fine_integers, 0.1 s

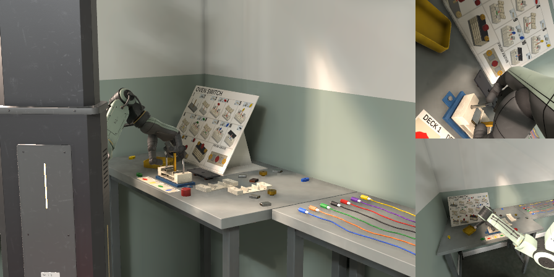R 475 -208 53, -33 -28 -90, 60 -80 3, 28, tips 22 22 129, 22 86 131, 8 53 89, -14 49 79. Base. Camera -1642 -491 545, 98 7 -19, 7 -100 0
47471,-20795,5326,27681,9063,-6080,2750,2234,2246,12875,2226,8559,13073,820,5252,8875,-1386,4866,7882,0,0,0

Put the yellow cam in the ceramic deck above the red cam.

50356,-19164,9080,27678,9716,-5324,2698,2234,2445,12875,2168,8734,13058,822,5278,8868,-1387,4836,7847,-2,0,0
